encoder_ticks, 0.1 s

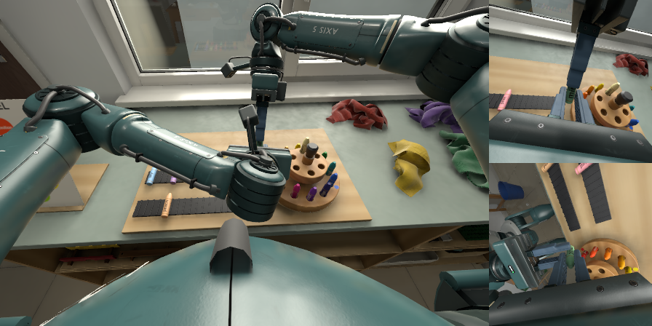R joints 102 18 -99 74 -50 101 -24, 433 -56 192, -50 9 -86, 85 -13 -50, 15. L joints 87 7 -96 126 26 -105 103, 409 -53 170, 85 -14 -50, -16 -99 0, 17. Torso joints 281. Base. Head -3 49. Camera 107 -4 466, 66 -3 -75, -5 -100 0
3208,2255,924,2884,1480,3197,1772,15,3035,2128,950,3479,2343,852,3225,17,281,0,0,2048,2015,2602

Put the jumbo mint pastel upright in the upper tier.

3208,2255,924,2884,1480,3198,1772,9,3034,2128,950,3481,2343,850,3226,29,281,0,0,2048,2015,2602
